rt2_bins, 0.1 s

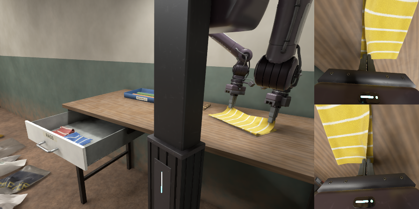R 398 -120 896, -16 5 -99, 95 -27 -17, 2. L 466 112 896, -16 4 -99, -95 27 16, 2. Base. Camera -515 -378 1202, 62 73 -28, 76 -65 0

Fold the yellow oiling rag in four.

0 129 127 127 128 128 128 254 129 128 127 128 128 128 255 128 128 128
